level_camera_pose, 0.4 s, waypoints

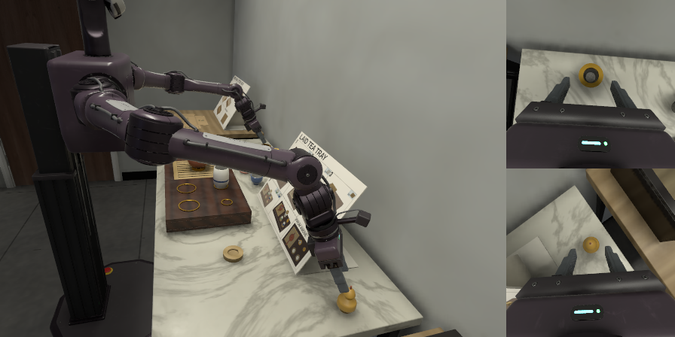R 239 498 509, 45 88 -12, -25 0 -97, 54. L 79 523 1490, 51 85 14, 26 1 -96, 78. Base. Camera 596, 3 43 90, 100 -7 0
R560625377545588488475500403054 L520631623551585514526501404078 B500500500

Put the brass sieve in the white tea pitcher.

R565635376545588488475499403014
